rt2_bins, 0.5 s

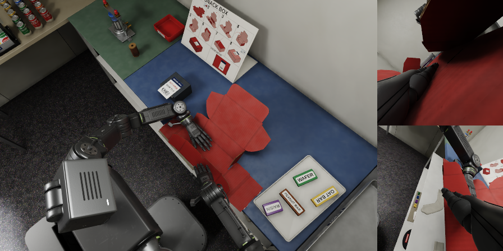R 341 -43 866, -5 -2 -100, 39 92 -4, 24, tips 47 87 62, 22 121 81, 5 127 89, -8 122 81, -29 104 72. L 470 135 804, -5 -44 -90, 7 90 -44, 25, tips 46 -88 63, 22 -121 81, 2 -130 84, -16 -122 81, -34 -103 71. Base. Camera 234 -277 1979, 20 40 -90, 75 -65 -12

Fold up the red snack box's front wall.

0 114 99 136 141 118 160 173 128 128 128 128 128 128 127 129 127 124 127 128 124 127 126 129 128 127 128 128 128 222 129 129 128 128 129 128 129 129 128 129 129 129 128 129 129 128 128 128
